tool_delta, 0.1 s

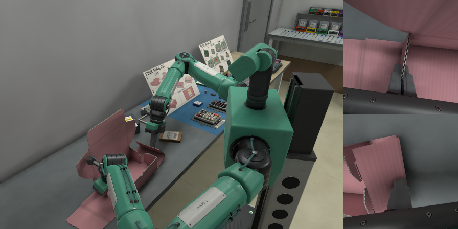R -96 756 958, -17 94 -30, 46 35 82, 0. L -273 779 692, -36 91 23, 55 1 83, 2. Base. Camera 812, 0 52 86, 100 0 0

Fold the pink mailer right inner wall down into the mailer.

R500477490499500500501 L494503514500500502498 B500500500
